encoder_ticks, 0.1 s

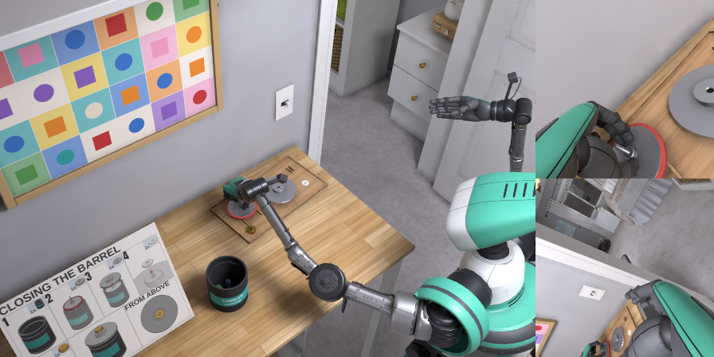R joints 50 51 32 129 -98 92 -63, 449 -291 315, 50 86 -1, 79 -47 -39, 96, tips 15 -12 123, 21 106 124, 4 106 125, -13 107 122, -28 104 102. L joints 100 26 -58 44 68 -65 -5, 786 232 41, 9 -3 -100, -95 30 -9, 21, tips 15 -28 124, 24 -64 126, 6 -64 125, -10 -40 66, -21 -39 60. Torso joints 145. Base. Camera -101 1040 1394, 48 -50 -72, -71 -70 1
2619,2630,2410,3512,933,3091,1331,96,15,-12,123,21,106,124,4,106,125,-13,107,122,-28,104,102,3184,2344,1394,2547,2818,1313,1993,21,15,-28,124,24,-64,126,6,-64,125,-10,-40,66,-21,-39,60,145,0,0,2048

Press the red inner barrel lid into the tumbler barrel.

2619,2630,2409,3512,932,3091,1331,96,15,-12,123,21,106,124,4,106,125,-13,107,122,-28,104,102,3185,2344,1394,2546,2818,1313,1992,12,15,-32,124,24,-58,126,6,-59,125,-10,-40,66,-21,-39,60,145,0,0,2048
